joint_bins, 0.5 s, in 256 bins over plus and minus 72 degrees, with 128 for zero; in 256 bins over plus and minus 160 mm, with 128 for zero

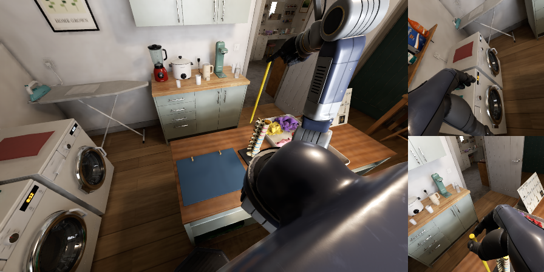R joints 85 80 -14 97 46 -109 72, 351 -587 1480, 76 6 -65, 8 -100 0, 0, tips 15 37 124, 16 58 125, 7 45 63, -10 42 56, -22 41 51. L joints 66 91 -49 92 77 -97 21, 494 347 1364, 0 0 -100, -100 0 0, 96, tips 15 12 123, 21 -106 124, 4 -106 125, -13 -107 122, -28 -104 102. Torso joints 760. Base. Head -40 45. Camera 94 -53 1626, 54 -46 -70, -64 -76 0

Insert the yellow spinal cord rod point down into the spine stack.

133 137 122 103 122 143 123 0 128 128 128 128 128 128 128 128 128 128 128 128 128 128 128 128 128 128 128 128 128 128 255 128 128 128 128 128 128 128 128 128 128 128 128 128 128 128 128 128 128 128 128 128
